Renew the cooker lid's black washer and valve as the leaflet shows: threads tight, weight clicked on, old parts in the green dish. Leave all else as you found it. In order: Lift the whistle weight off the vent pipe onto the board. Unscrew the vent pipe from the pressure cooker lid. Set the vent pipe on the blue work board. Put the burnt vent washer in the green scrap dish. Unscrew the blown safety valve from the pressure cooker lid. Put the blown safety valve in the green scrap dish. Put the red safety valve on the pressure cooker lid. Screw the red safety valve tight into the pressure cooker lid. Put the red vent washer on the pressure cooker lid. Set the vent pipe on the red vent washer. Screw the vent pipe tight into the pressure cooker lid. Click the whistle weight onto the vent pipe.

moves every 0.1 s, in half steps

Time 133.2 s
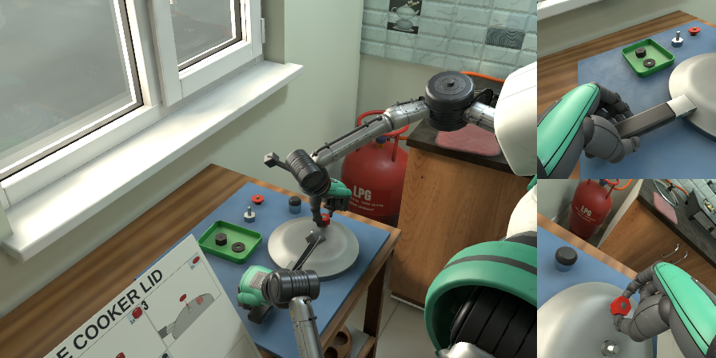C534 R527688486500600500566500575016t514526624i516569625m506545563r490542556l478542551e588617488 L496695432520591536583504445026t515475624i521434625m504434625r488435621l472436609e526681322

Rm500499506r500500504l500499504
Rt501496500r500499503l500499503
Rm500500506r500499506l501499505
Rm500500506
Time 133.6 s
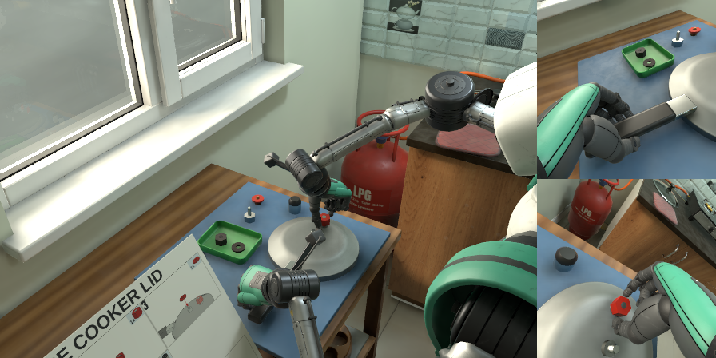C534 R527688486500600500566500575021t515522624i516572625m506544570r490541562l478540556e588617488 L496695432520591536583504445026t515475624i521434625m504434625r488435621l472436609e526681322

Ri499500500r500499504l500500503
Rm500500503r500500502l500500502
Rr500500502 Lr500502500
hold
R501500502500490500500l501500501
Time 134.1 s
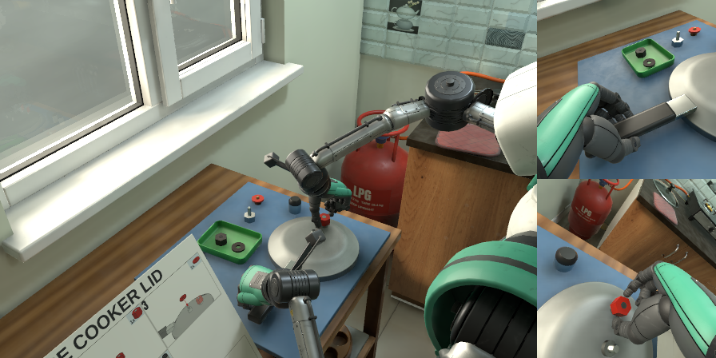C534 R527688486500600500566500575022t515521624i515573625m507544574r490540565l478540558e588617488 L496695432520591536583504445026t515475624i521434625m504434625r488434621l472436609e526681322

R501500502500452500500e521476514
R501500502500412500500
R502498499500394500500m500500501l500499501
R502498499500390500500e570466537
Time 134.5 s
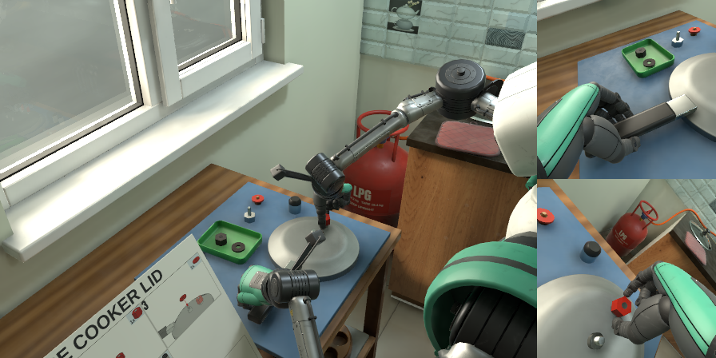C534 R527688486500600500520500598022t515521624i515573625m507544574r490540566l479540559e596612493 L496695432520591536583504445026t515475624i521434625m504434625r488434621l472436609e526681322

R502500499498390501500
R500498500498390501500
R502500499498390501500e594492535
R500500500500390500500
